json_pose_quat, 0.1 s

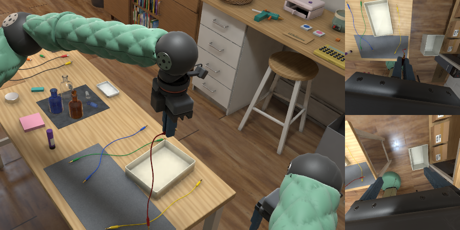R 698 -476 319, 0 0 -100, 0 -100 0, 110. L 689 -135 384, 0 0 -100, -21 -98 0, 6. Camera 253 -601 968, 53 55 -64, 77 -64 8
{"right": {"position": [0.698, -0.476, 0.319], "rotation": [0.001, -1.000, 0.000, 0.001], "gripper": 0.110}, "left": {"position": [0.689, -0.135, 0.384], "rotation": [0.001, 0.994, -0.106, -0.001], "gripper": 0.006}}

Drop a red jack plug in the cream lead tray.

{"right": {"rotation": [0.001, -1.000, 0.000, 0.000]}, "left": {"position": [0.729, -0.109, 0.385], "rotation": [-0.001, 0.994, -0.107, 0.002], "gripper": 0.001}}
